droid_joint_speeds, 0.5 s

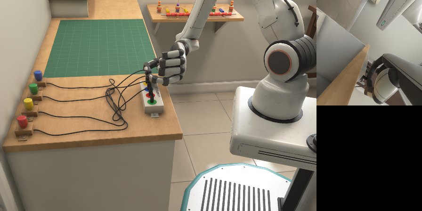R joints 38 36 122 -72 -126 -27, 491 14 70, 72 70 2, -70 72 0, 0, tips 24 57 155, 30 75 157, 9 64 89, -15 61 79, -32 59 72. Torso joints 408. Base. Camera 253 866 562, 18 -80 -57, -97 -25 4

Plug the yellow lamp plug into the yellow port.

[0.00, -0.01, 0.00, 0.01, -0.02, 0.01, 1.00, 0.000, 0.000, 0.000, 0.000, 0.000, 0.000, 0.000, 0.000, 0.000, 0.000, 0.000, 0.000, 0.000, 0.000, 0.000, -0.001, 0.000, 0.000, 0.000]
